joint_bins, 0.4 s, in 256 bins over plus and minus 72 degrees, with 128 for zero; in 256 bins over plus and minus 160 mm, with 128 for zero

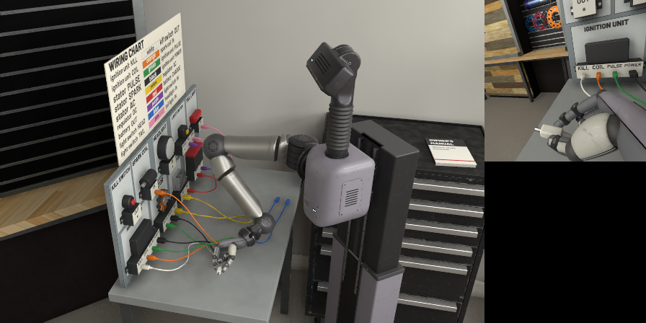R joints 94 38 29 139 -19 89 20, 397 -62 81, 57 64 -51, 75 -66 1, 2, tips 12 29 104, 16 48 105, 5 38 53, -8 36 47. Torso joints 789. Base. Camera 809 1054 1122, -35 -80 -49, -91 40 -1

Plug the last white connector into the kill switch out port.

118 112 169 104 181 160 133 1 127 128 128 128 128 128 128 128 128 128 128 128 128 128 128 128
